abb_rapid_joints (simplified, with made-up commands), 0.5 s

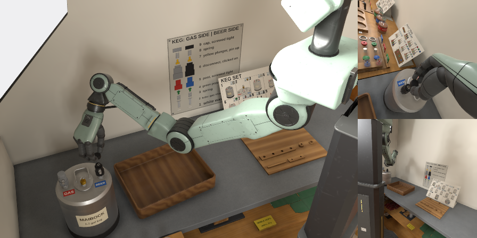R joints -13 48 70 40 -111 -70, 666 265 1125, -1 -1 -100, -19 98 -1, 20, tips 19 34 148, 31 74 150, 8 72 150, -13 51 67. Torso joints 759. Base. Camera -234 819 2115, 51 -58 -64, -76 -64 -3
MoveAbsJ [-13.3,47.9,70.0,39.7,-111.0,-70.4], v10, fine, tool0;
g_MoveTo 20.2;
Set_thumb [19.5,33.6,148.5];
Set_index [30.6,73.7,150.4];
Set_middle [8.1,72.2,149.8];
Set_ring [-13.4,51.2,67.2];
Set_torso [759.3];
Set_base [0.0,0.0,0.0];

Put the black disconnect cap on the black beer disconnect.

MoveAbsJ [-13.3,47.1,69.9,39.6,-109.8,-71.2], v20, fine, tool0;
g_MoveTo 5.6;
Set_thumb [19.5,38.6,147.5];
Set_index [30.6,69.7,148.4];
Set_middle [8.1,71.2,148.8];
Set_ring [-13.4,51.2,69.2];
Set_base [0.2,0.1,0.0];
